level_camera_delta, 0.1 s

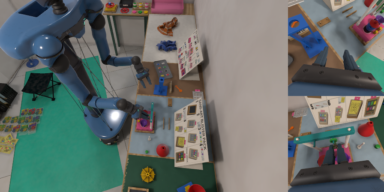R -7 1043 498, 71 71 -7, -9 0 -100, 14. L -1 1067 806, 39 77 -51, -79 0 -61, 50. Base. Camera 1191, -2 84 55, 100 3 0

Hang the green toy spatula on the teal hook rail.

R483485498501502501508 L520461515501501501480 B500500500
